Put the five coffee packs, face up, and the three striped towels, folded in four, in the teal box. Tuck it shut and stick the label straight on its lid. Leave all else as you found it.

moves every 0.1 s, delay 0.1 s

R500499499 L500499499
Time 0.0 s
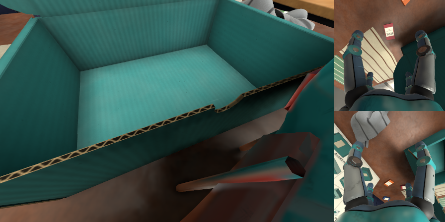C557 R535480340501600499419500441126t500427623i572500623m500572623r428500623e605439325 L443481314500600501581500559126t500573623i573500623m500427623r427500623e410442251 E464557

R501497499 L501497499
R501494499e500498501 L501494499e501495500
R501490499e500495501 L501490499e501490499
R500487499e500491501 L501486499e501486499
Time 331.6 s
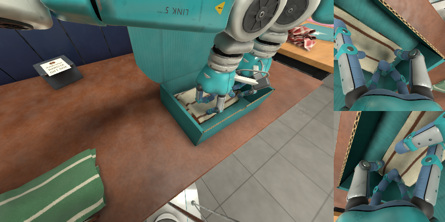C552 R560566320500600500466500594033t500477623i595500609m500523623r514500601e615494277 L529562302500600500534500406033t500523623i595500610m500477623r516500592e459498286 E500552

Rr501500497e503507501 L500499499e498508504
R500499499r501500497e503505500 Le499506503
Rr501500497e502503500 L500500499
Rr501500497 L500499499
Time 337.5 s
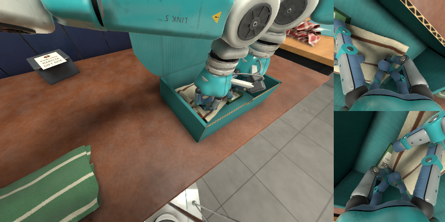C552 R559568321499600501465499594010t500499619i595500609m500523626r516500592e615495277 L529566303500600500534500406000t500501618i595500610m500492621r516500592e459500285 E500552

hold
L501498498502500501500
R502500498 L502496497504500502500
R502499498 L502495497504500502500
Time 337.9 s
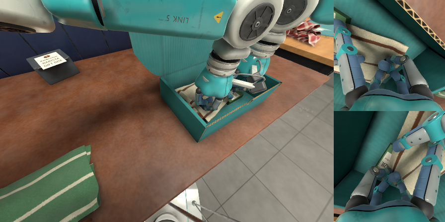C552 R559568321499600501465499594010t500500619i595500609m500523625r516500592e615495277 L529566302499600503534503406000t500500618i595500610m500492621r516500592e460499285 E500552

L502494497504500502500
R501499499 L502494497504500502500
R501498499m500491497 L503495497503500502500
L502496498502499502500
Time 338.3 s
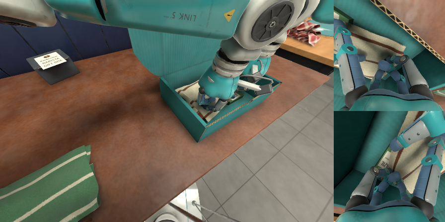C552 R559568321499600501466499594007t500500619i595500609m500521625r516500591e615495277 L530564301496600508534509406000t500500618i595500610m500492621r516500592e462498285 E500552

Rm500491497
R500500499m500491497 L500499499500500500500
hold
Lt500507502m500495501
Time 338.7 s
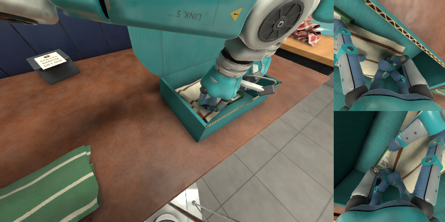C552 R559567321499600501466499594006t500500619i595500609m500519625r516500591e615495277 L530564301495599509534510407000t500500618i595500610m500492621r516500592e462498285 E500552

Lm500496500
Lt500507501m500496500
Lt500507501m500496500
Lt500507501m500495500
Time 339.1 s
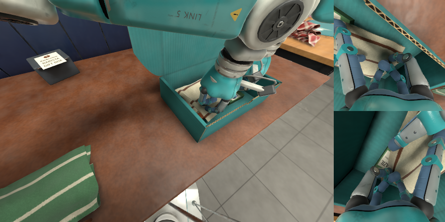C552 R559567321499600501466499594006t500500619i595500609m500519625r516500591e615495277 L530564301495599509534510407008t500509619i595500610m500488621r516500592e462498285 E500552

Lt500507501m500495501
Lt500508501m500494501
Lt500509502m500493501
Lt500507503m500494501
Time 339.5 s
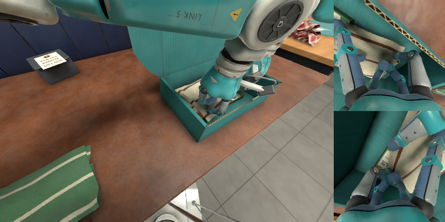C552 R559567321499600501466499594006t500500619i595500609m500519625r516500591e615495277 L530564301495599509534510407024t500519621i595500610m500481622r516500592e462498285 E500552

hold
Lt500502501
hold
hold
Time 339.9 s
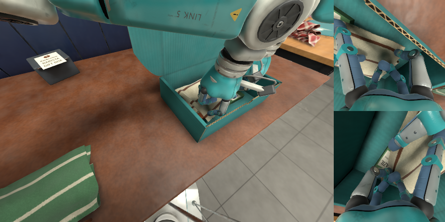C552 R559568321499600501466499594006t500500619i595500609m500519625r516500591e615495277 L530564301495599509534510407032t500523623i595500610m500478623r516500592e462498285 E500552

Rt500501500m500494499
Rm500491497
hold
hold
